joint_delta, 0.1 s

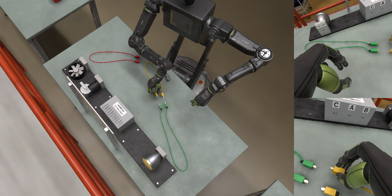R joints 52 4 -75 93 13 -99 119, 486 75 51, 18 32 -93, 79 -61 -6, 8, tips 15 34 124, 25 56 126, 5 58 125, -10 41 58, -21 40 53. L joints 8 90 -15 118 89 -43 26, 421 332 158, -5 -32 -95, -99 12 1, 25, tips 15 -27 124, 23 -67 125, 6 -66 125, -10 -40 66, -21 -39 60. Torso joints 440. Base. Camera 1142 547 1787, -31 -26 -91, -58 81 -3

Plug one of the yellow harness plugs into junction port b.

R467549600539551530537492t504529487i496484493m500486493r499501499l500501498 L500500500501499499501499t500501500i500500500m500500500r500500500l500500500 B500500500
